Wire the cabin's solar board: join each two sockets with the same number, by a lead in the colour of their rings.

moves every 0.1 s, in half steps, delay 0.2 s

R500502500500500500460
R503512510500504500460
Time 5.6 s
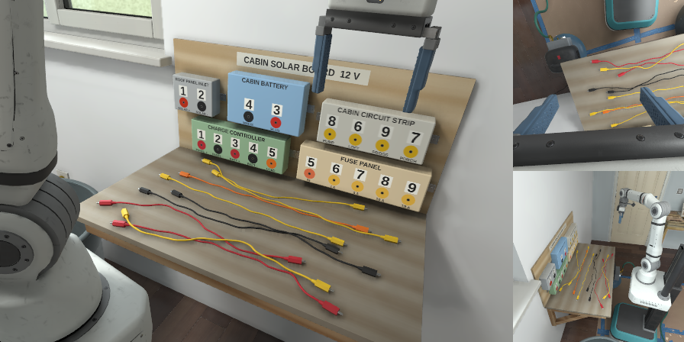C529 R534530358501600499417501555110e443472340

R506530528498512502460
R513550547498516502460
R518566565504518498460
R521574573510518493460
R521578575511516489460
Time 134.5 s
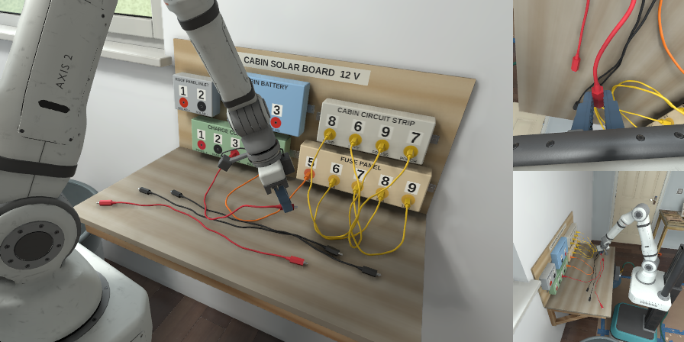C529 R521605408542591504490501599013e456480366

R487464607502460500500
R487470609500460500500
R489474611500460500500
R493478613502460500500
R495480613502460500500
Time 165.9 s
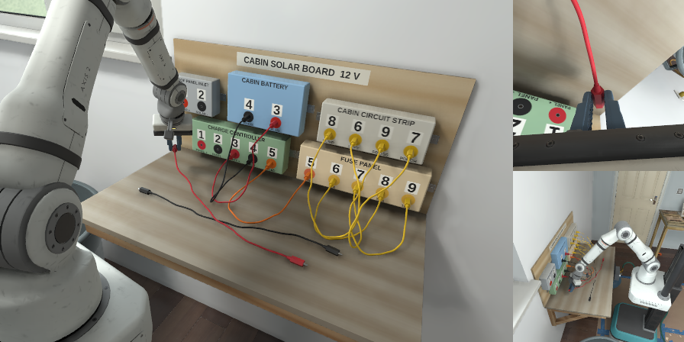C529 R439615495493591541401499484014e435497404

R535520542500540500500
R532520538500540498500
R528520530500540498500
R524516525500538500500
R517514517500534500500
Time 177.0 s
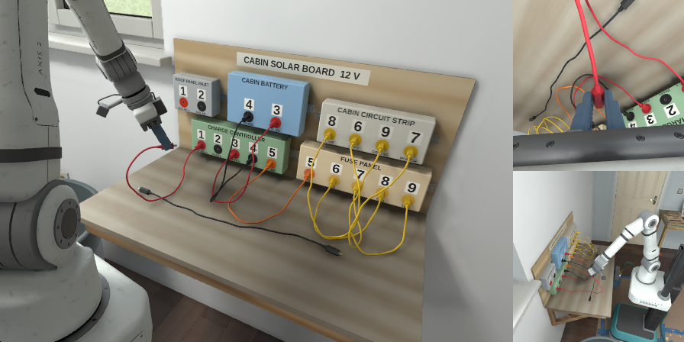C529 R444593452539591515463500593014e425477373

R483488613502468500500
R489490613502470502500
R491492611502470502500
R495494609502470500500
R497494604502470500500
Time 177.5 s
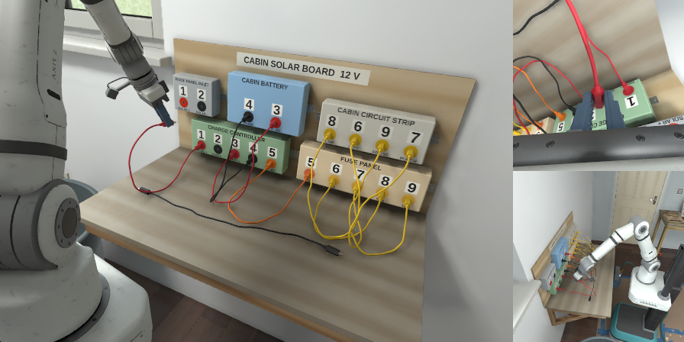C529 R438589482533591526438500579014e424484388

R498496596502470500500
R500498588502468500500
R501498576502468500500
R500498562502470500500
R501500544502474500500
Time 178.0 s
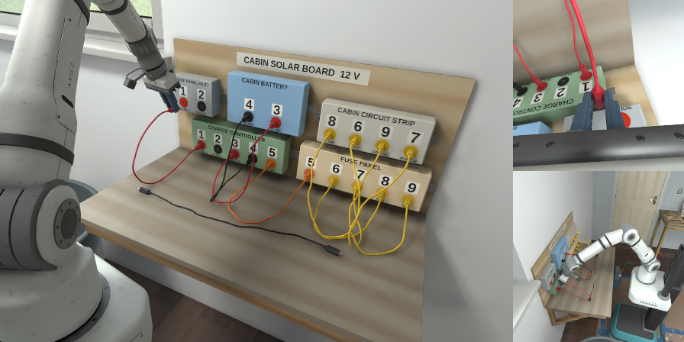C529 R437587508524591534418500558014e425495403

R500500528500480500500
R499500512500488500500
hold
hold
hold
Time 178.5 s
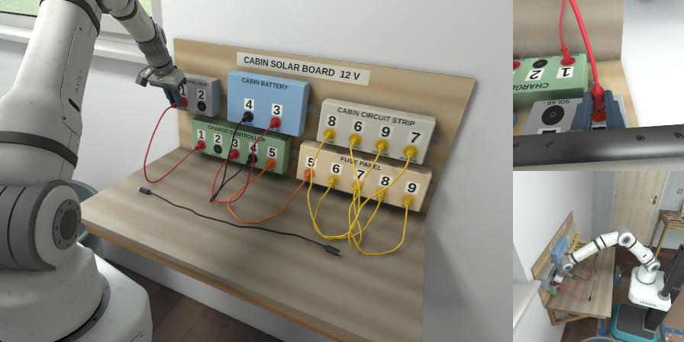C529 R436587517518591538409500542014e427500408

R506504506500498502500
R511504511
R511504513
R507502516
R509502519
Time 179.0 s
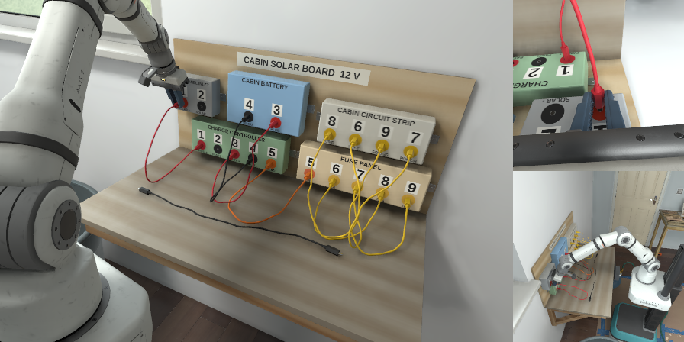C529 R438587519517591539409499541014e428501409

R514502525
R516502529
R514504529
R516502529504498498500
R514502525
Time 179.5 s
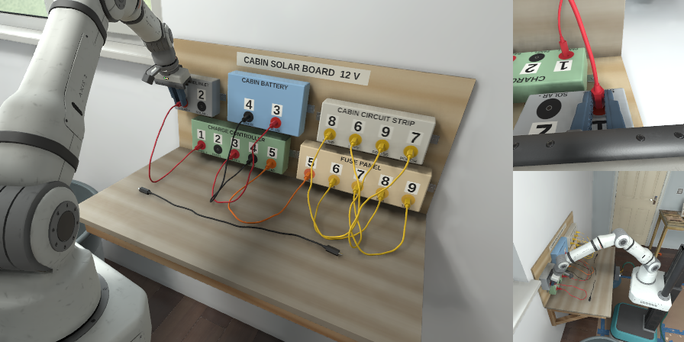C529 R439587522516592536409500542015e429506413

R507502510
R500502496
R498502494
hold
hold
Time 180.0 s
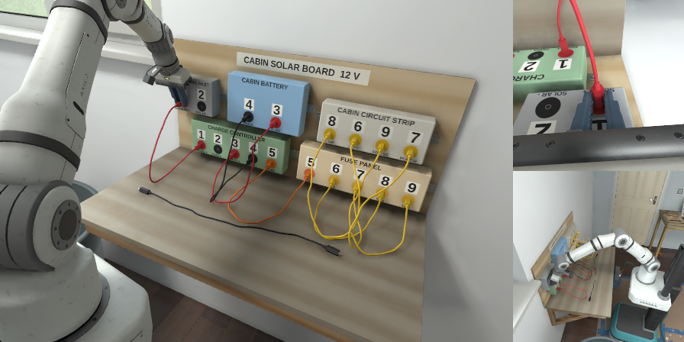C529 R439587522516591538409499540014e429504412

hold
R500500498500500500500
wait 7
R500500498500500500510
R500500498500500500509
hold
hold
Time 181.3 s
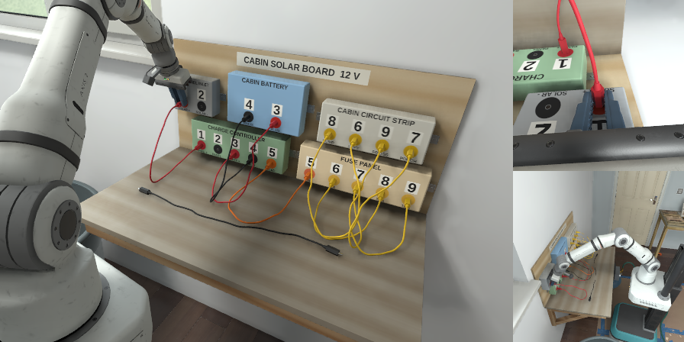C529 R439587522517591539409499540014e428503412

hold
R498496498500492500500
R494484494498480500500
R487476481500468500500
R480478467500464500500
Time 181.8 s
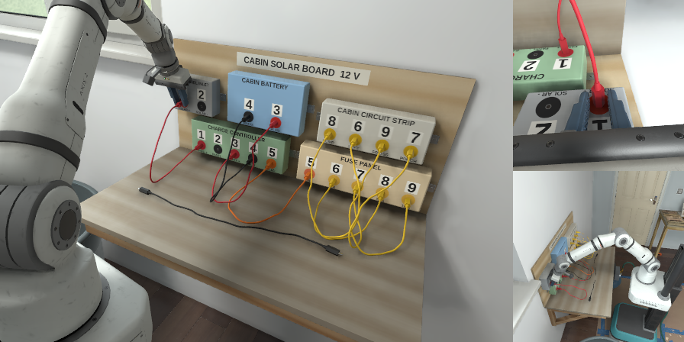C529 R439586522516591539408500538023e429503411

R475488452500462500500
R472498442500462500500
R469508430500462500500
R469518422500462500500
R469530420500462502500
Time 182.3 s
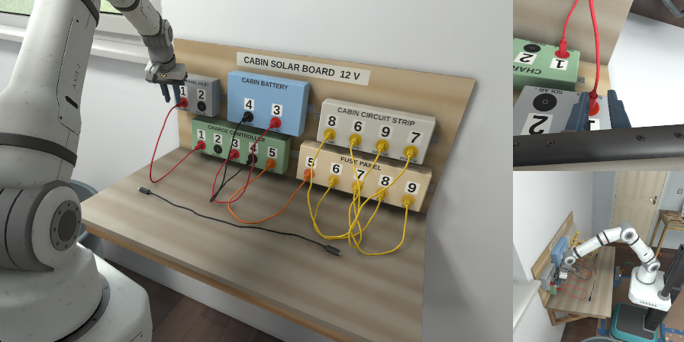C529 R433582510501591542400500503023e429492399

R473542420500460502500
R477552419500460500500
R479562421500462500500
R481570425500462500500
R485576429500460500500
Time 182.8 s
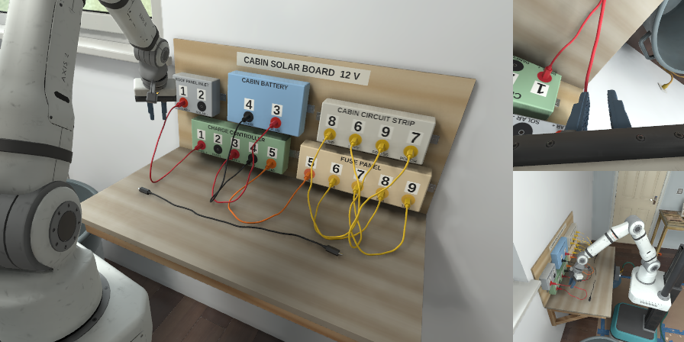C529 R427591490487590541404500471023e430486390

R488576435500460500500
R490576439500460500500
R492574444500462500500
R493572450500462500500
R493564456500460500500
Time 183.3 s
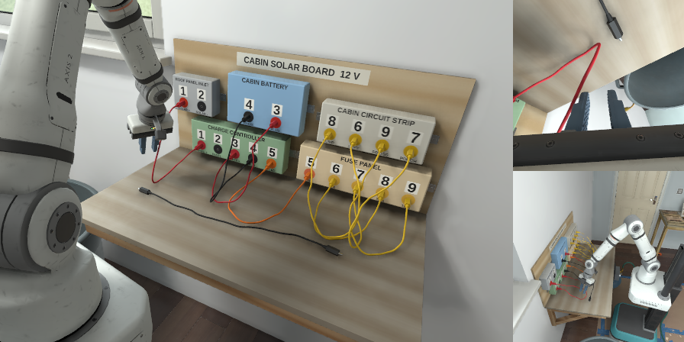C529 R423610472474590534420500440023e433487392

R496556462500460500500
R498542470500464500500
R499528480500470500500
R497516490500480500500
hold
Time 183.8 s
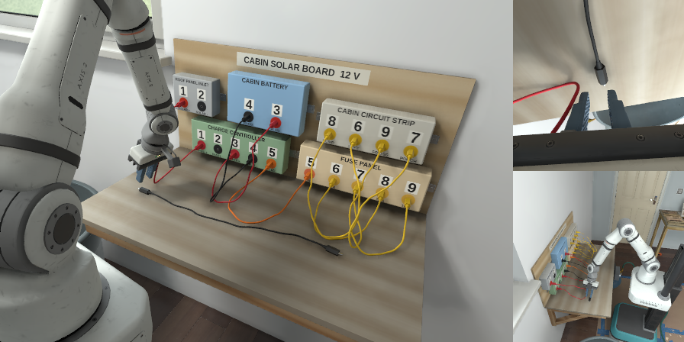C529 R422626461464590523446500416023e437494400

R500502498500498500500
hold
hold
R500504500
R498518500
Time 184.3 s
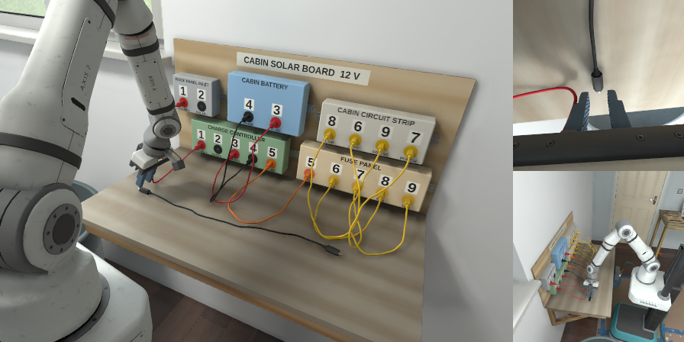C529 R422628459462590520454500411023e437495402

R498532500
R498536502
R500532502
R500520500
hold
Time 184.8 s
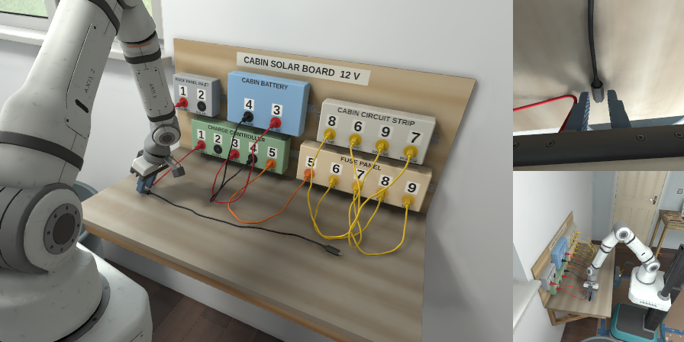C529 R421634459462590519454499411023e438498406

hold
R500502500500500498476
hold
R500502500500500500500
hold
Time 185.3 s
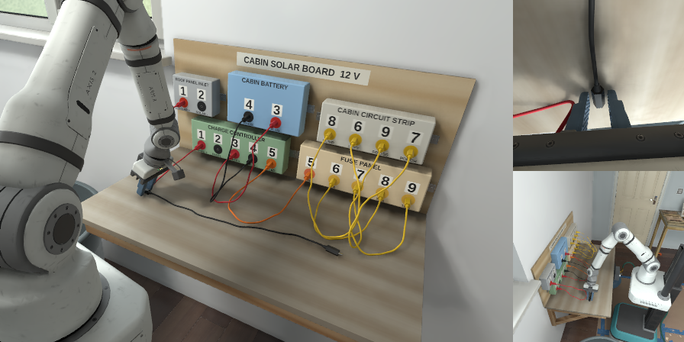C529 R422635460463591520454500411023e438500407

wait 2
R500500500500502500500
R500490500500510500500
R498478500500520500500
R486464499500524500500
R470452500500526500500
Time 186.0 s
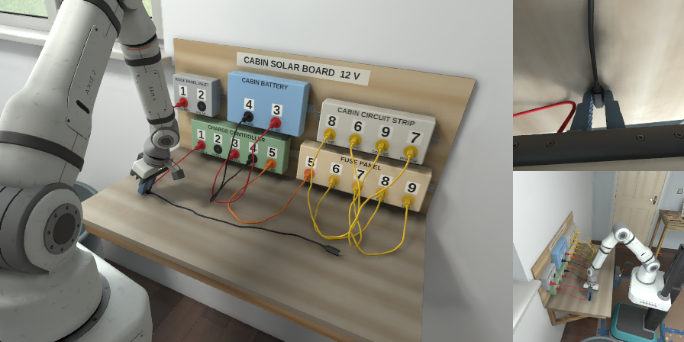C529 R422634460463590521451500413014e438499406

R458444497498528500500
R452438495500528500500
R450436497500528500500
R452436499500528500500
R462438500500528500500
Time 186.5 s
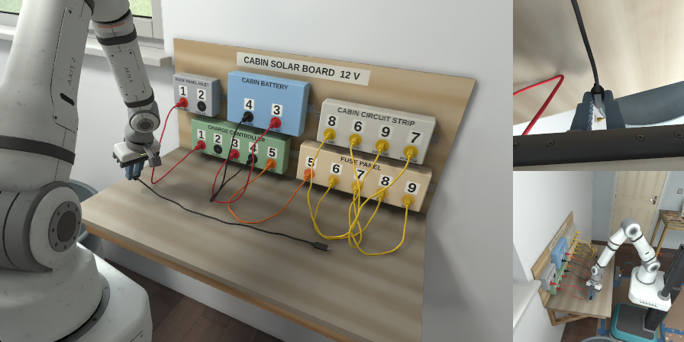C529 R413621459469591529431500428014e430489394

R476442502500528500500
R496452506498528500500
R515462511498528502500
R535470516500528502500
R549478519500528500500
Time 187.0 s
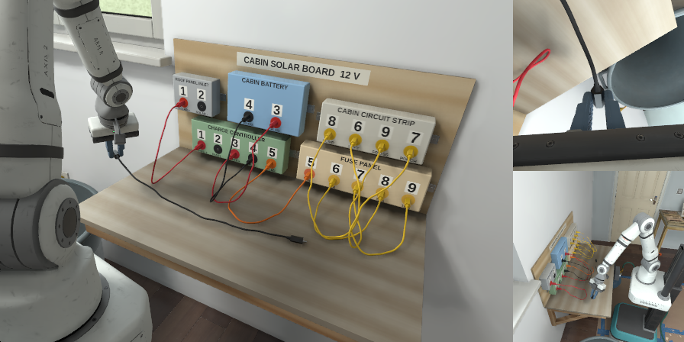C529 R405605459478591536415500448014e423480380

R564486524500530500500
R572494527500530500500
R582500531500528500500
R586506535500528498500
R589514540500528498500
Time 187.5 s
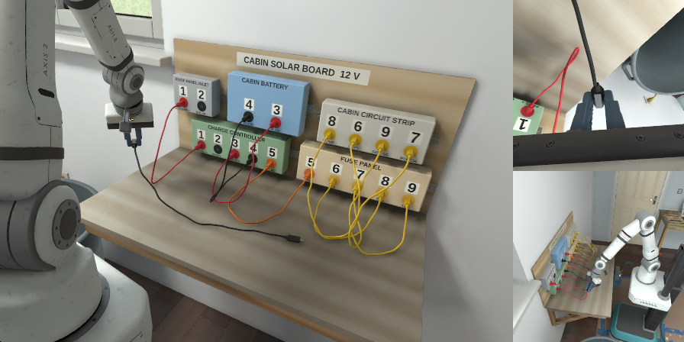C529 R419599465487591541404499472014e427479378

R591522544500528500500
R591532548500528500500
R590538554500528498500
R580544561500528498500
R572548566500528500500
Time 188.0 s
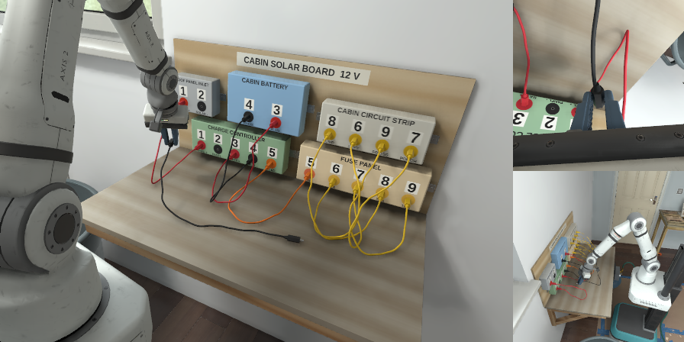C529 R443603477498591542400499497014e434484388

R562552566500528500500
R554552563500528498500
R544548555500530498500
R535540548500528500500
R524530535502524500500
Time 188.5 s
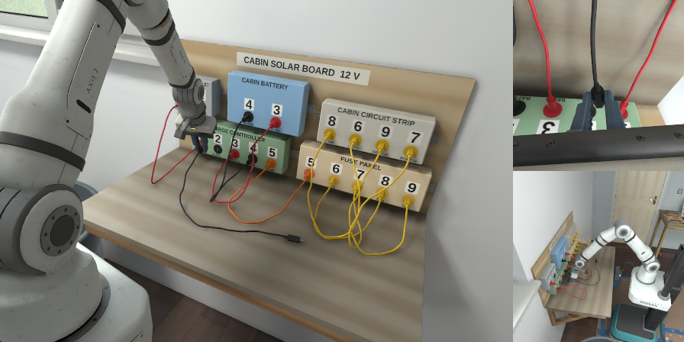C529 R461615494509591540403500523014e442498405

R515520523502520498500
hold
R500504502500504500500
hold
hold
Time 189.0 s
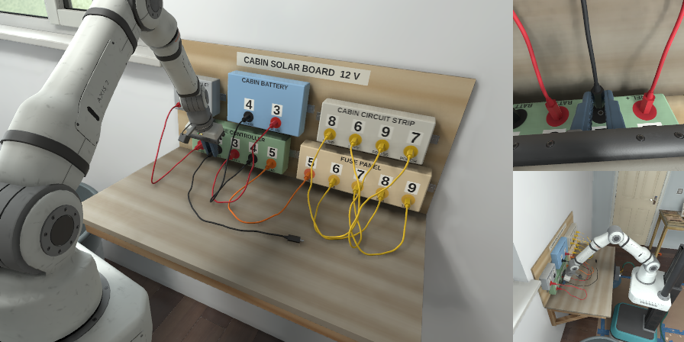C529 R467622503518591538409500542014e443507413

R503500508
R507498516500502500500
R507500518
R507502518
R509502519
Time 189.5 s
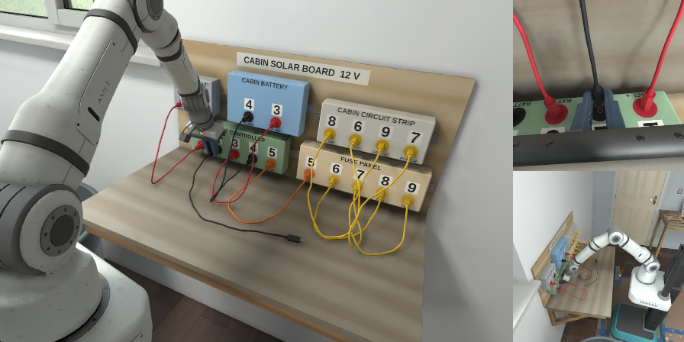C529 R468622504518591538410500543014e443508414

R514502527
R518502535
R516504533
R514504529
R514504527
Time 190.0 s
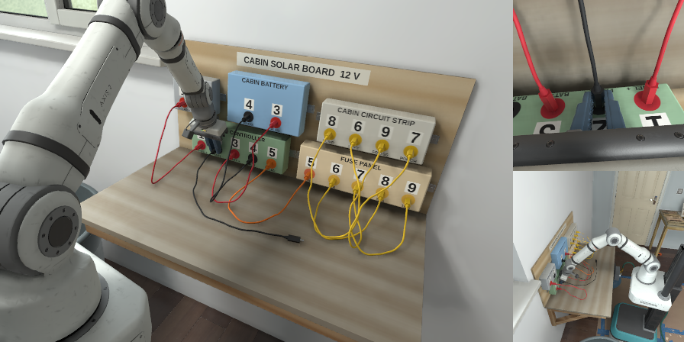C529 R469622508517592536410500543015e444512416

R507502514
R500502500
R498502496
hold
hold
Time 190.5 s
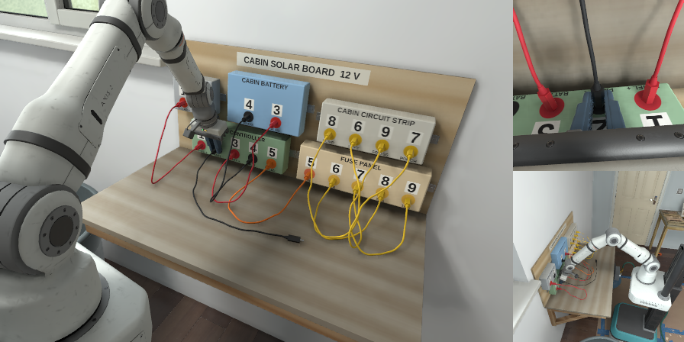C529 R470622508517591537410500543014e444511416

R498502498500502500510
R498502498500502500509
R498502498500500500500
R500500498
R502498498500502500500
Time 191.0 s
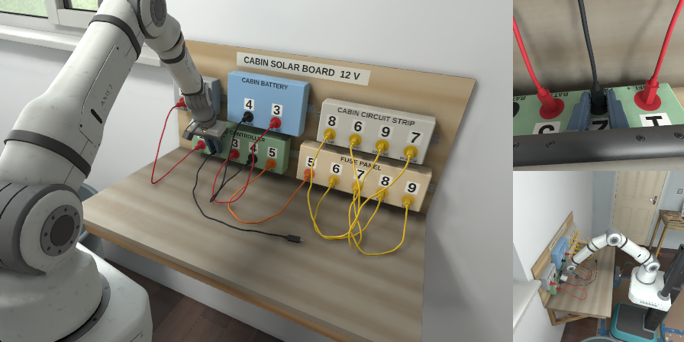C529 R469622508518591538410500544024e444511416

R500490496500510500500
R497478490500518500500
R492458466500524500500
R488444439500526500500
R485436419500526500500
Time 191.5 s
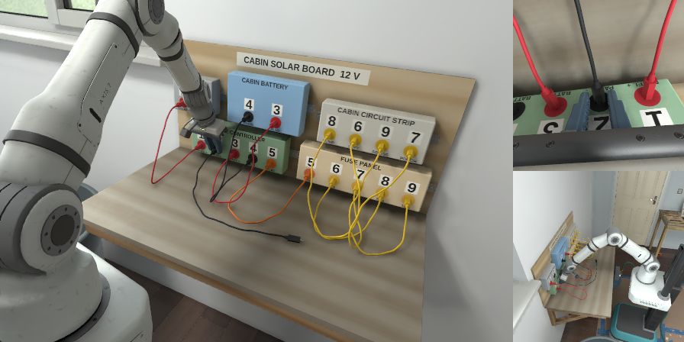C529 R469620507521591536413500550023e443509414

R486438411500526500500
R490440406498528500500
R494444402498528500500
R503452398498526500500
R515462395498526500500
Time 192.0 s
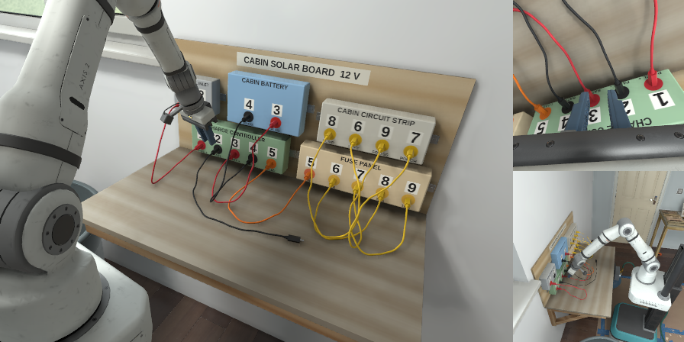C529 R467603486529591531428499569023e438492398

R533478396498528500500
R550492399498528500500
R562506404500526500500
R570516409500526500500
R575526417498528500500
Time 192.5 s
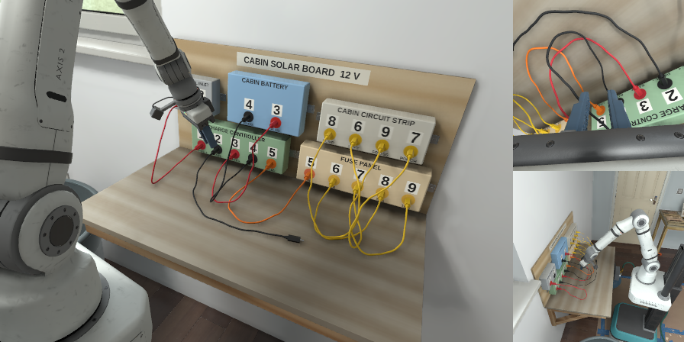C529 R473595459535591522447499585023e437480379

R577532423498528500500
R580540429498526498500
R582542433500526498500
R582546437500528500500
R582550439498528500500
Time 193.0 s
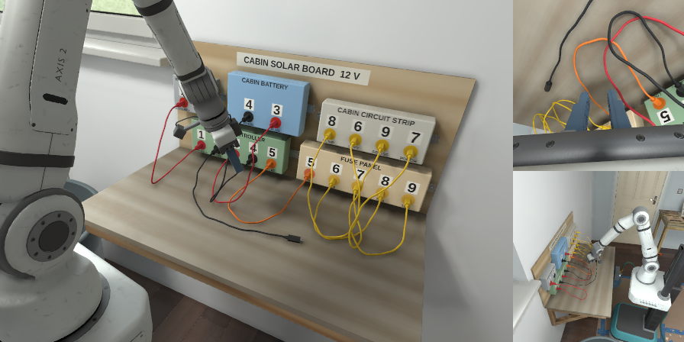C529 R494602437540591513470500595023e444479374

R581552443498526498500
R577554447500526498500
R571554453500526498500
R563552458500528500500
R550550465500528500500
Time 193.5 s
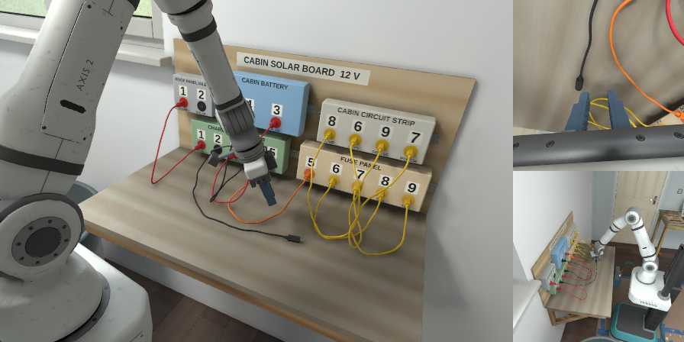C529 R516615422542591503494500600023e459486379

R538544474500526498500
R525534482500522498500
R513524489500518500500
R506512496500510500500
hold
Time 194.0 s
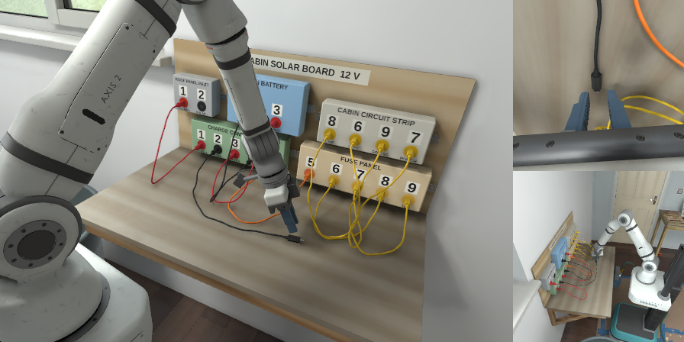C529 R529627414541591493518500598023e472494383

hold
hold
R500516500
R502530500
R502536500
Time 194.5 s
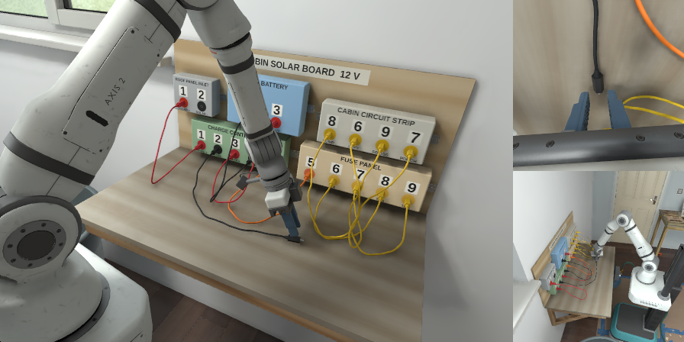C529 R530628413541591491523500597023e473496384

R500532500
R498518500
R500508500
R500502500
hold
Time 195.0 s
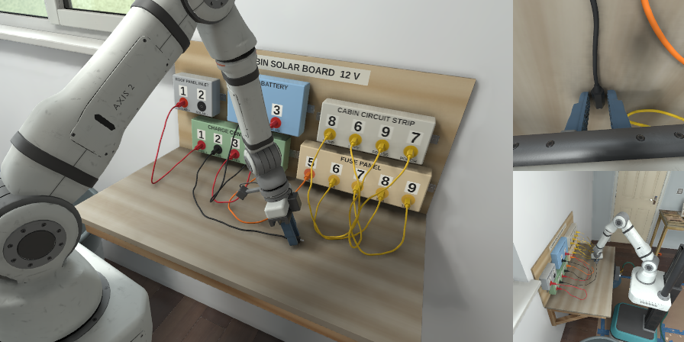C529 R530635413541591491523500597023e476500388

R500502500500500500476
hold
hold
hold
R500500500
R500490500500492500500
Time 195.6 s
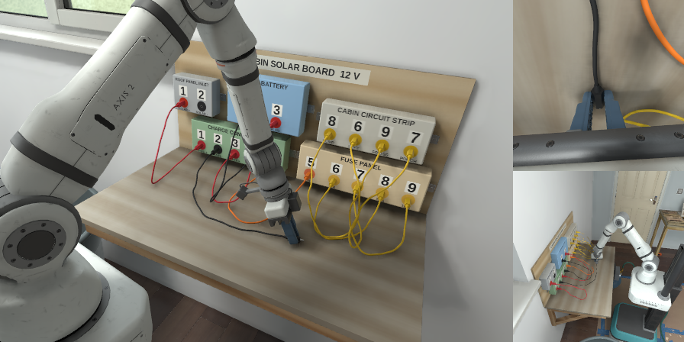C529 R530635413541591491523500597014e476500388

R496476502500482500500
R478458503500476500500
R454446507500476500500
R433436510500476500500
R419434513500476500500
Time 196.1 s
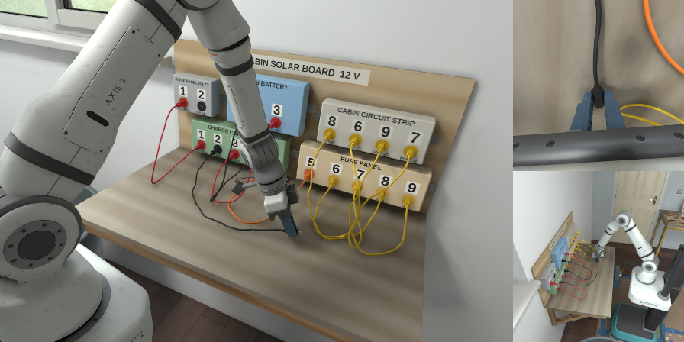C529 R527628414542591496509500600014e473496384

R411438516500474500500
R405446520500474502500
R401454526498476502500
R402458530498476502500
R402460538500474500500
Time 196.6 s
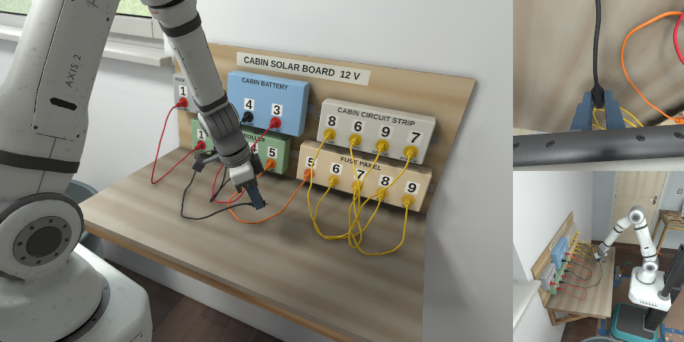C529 R504612418542591506486500599014e453482374

R405460544500474500500
R409462554500476502500
R414462562500476502500
R420462571500474502500
R427462579500474502500
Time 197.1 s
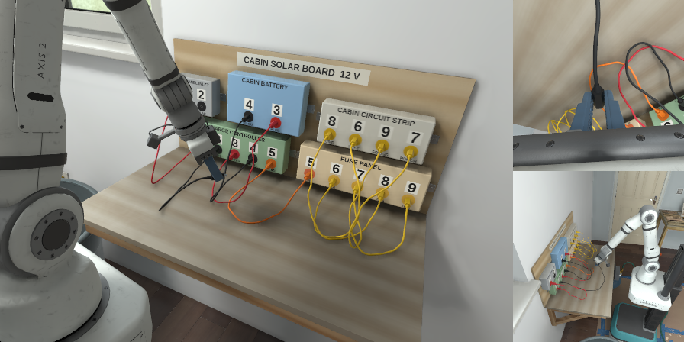C529 R478600429539591515464500593014e437475366

R440462590500474502500
R452464597500474502500
R462468603502476500500
R471470606502476500500
R477474608500474500500
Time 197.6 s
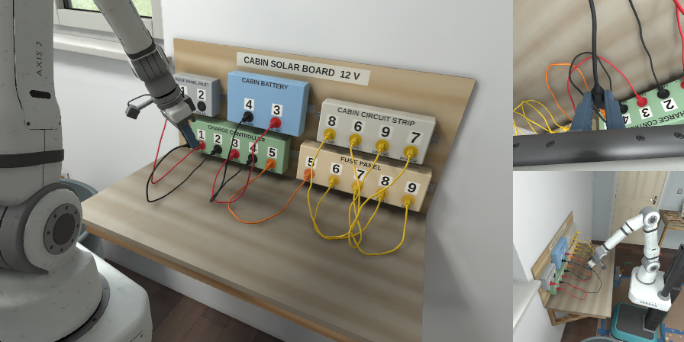C529 R461590451534591523443500582014e431475367

R485476609500474502500
R489482613502474502500
R493488613502474500500
R497496610502474500500
R497504608502476500500
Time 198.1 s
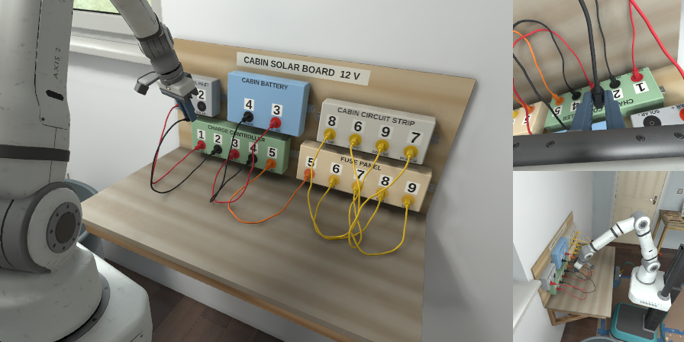C529 R455583481527591531425500567014e431481382

R494512599502476500500
R491520583502476500500
R494520557502478500500
R498518534502482500500
R501510516500490500500
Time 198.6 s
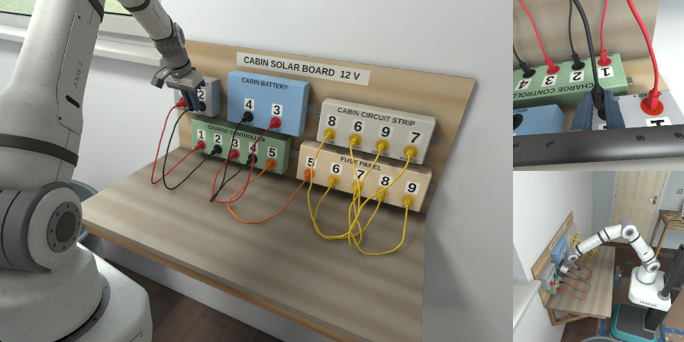C529 R453586507519591537411500546014e433494402

R500506504500496500500
hold
hold
hold
hold
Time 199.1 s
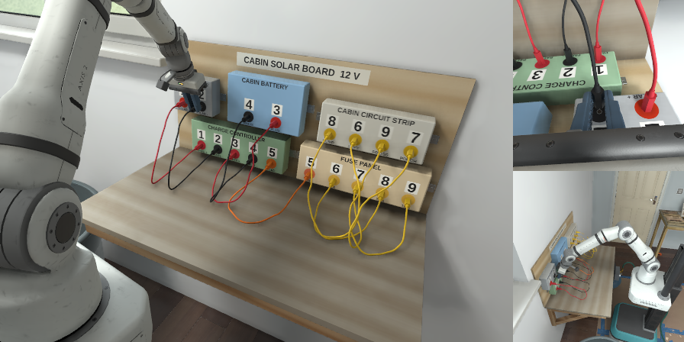C529 R453587509517591538409500542014e434496403

R504500504
R507500510498502500500
R509502515
R509504517
R509502519
R512500525
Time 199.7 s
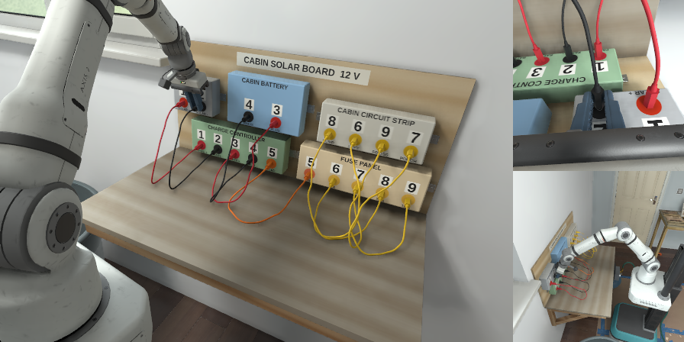C529 R454587512518591537410500543014e435497405

R516502531
R516502531504498500500
R514502529
R514502527
R505502512
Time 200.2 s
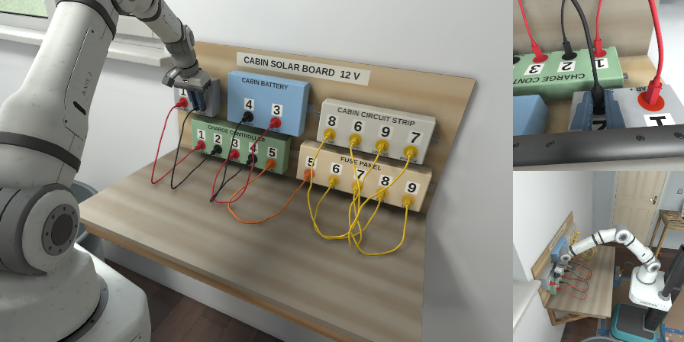C529 R455587514516592534409500542015e436501409

R498502498
R498502494
hold
hold
R500500498500500500500
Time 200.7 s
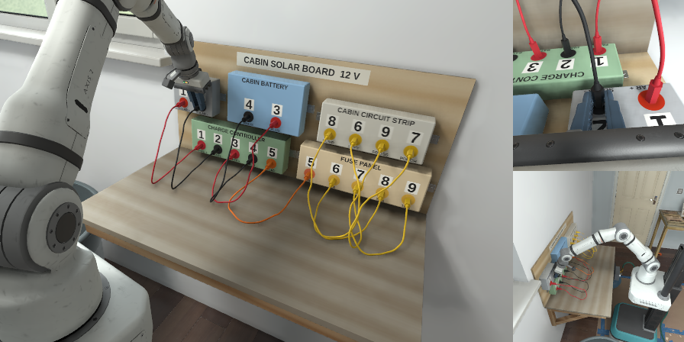C529 R455587514517591538409500542014e435499407

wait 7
R500500498500500500535
hold
hold
R500502500
hold
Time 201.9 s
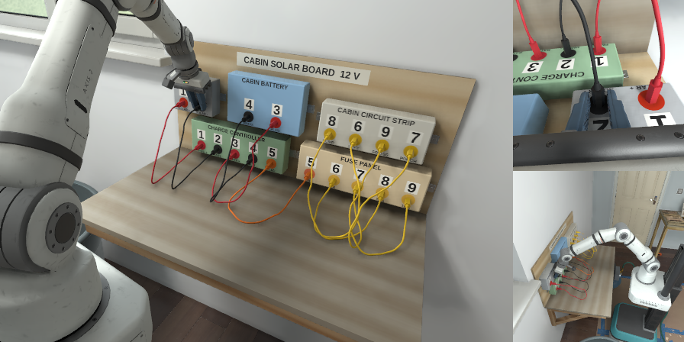C529 R455587514517591538409500542027e435499407

hold
hold
R498494498
R495484492
R492470476
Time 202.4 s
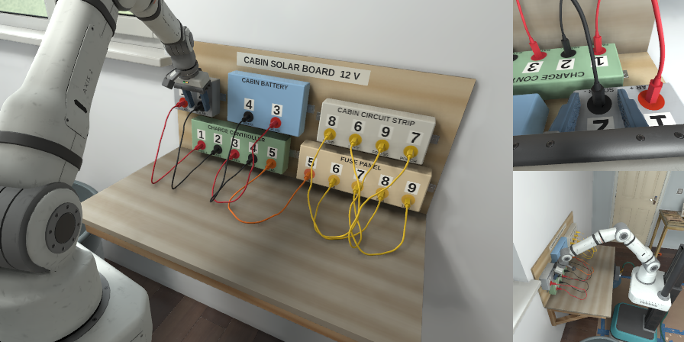C529 R455587514517591538409500542049e435499407

R487462455
R484458433
R481458417
R482462405
R483466397
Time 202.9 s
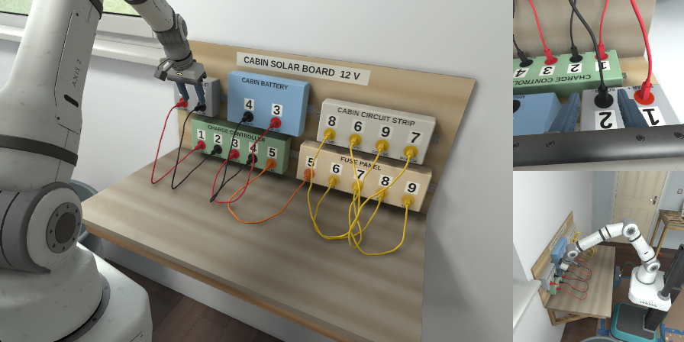C529 R453578503517591538409500542049e434491398

R485474395
R485480393
R488486399
R492492408
R495498428
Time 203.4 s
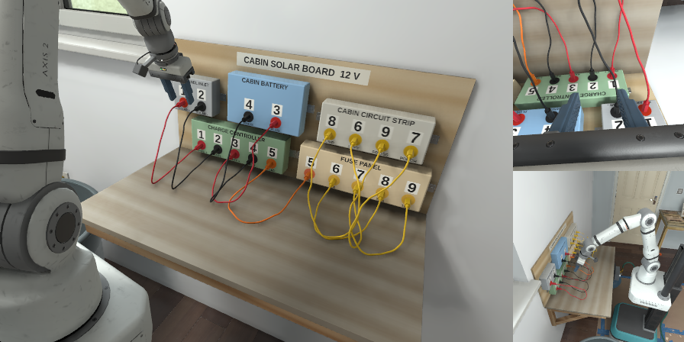C529 R449570475517591538409500542049e430477373

R497502450
R498502474
R499502490
hold
hold
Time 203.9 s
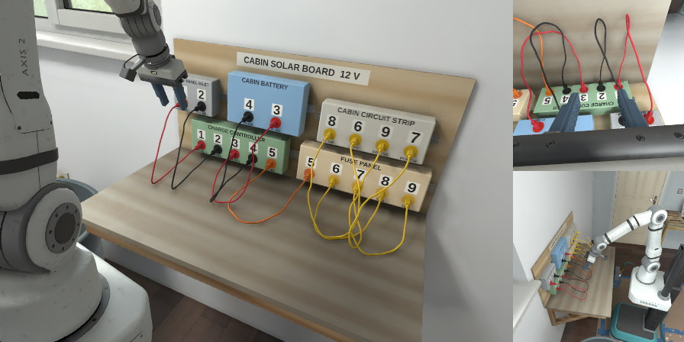C529 R448569461517591538409500542049e429473358

hold
hold
hold
hold
hold
